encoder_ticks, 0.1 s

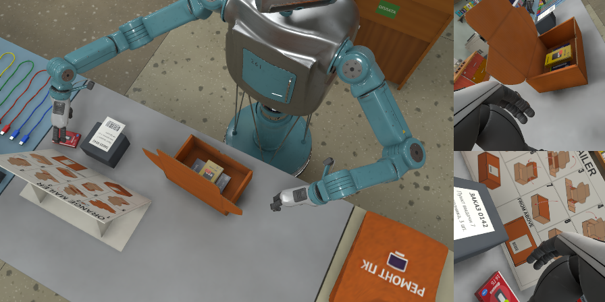R joints 61 44 -20 57 57 -68 -41, 637 -496 938, 10 -21 -97, 91 42 1, 78, tips 15 0 125, 21 93 125, 4 93 126. L joints 42 58 -22 113 81 -79 -15, 468 279 978, -1 0 -100, -64 77 1, 54, tips 15 -12 125, 21 -81 126, 4 -81 125. Torso joints 292. Base. Camera 835 305 2170, -32 -22 -92, -54 84 -1
2737,2552,1820,2695,2694,1273,1584,78,15,0,125,21,93,125,4,93,126,2531,2711,1797,3334,2967,1150,1881,54,15,-12,125,21,-81,126,4,-81,125,292,0,0,2048

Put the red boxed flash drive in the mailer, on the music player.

2792,2522,1805,2579,2653,1316,1572,78,15,0,125,21,93,125,4,93,126,2530,2712,1798,3336,2968,1150,1882,54,15,-12,125,21,-82,125,4,-82,125,292,0,0,2048
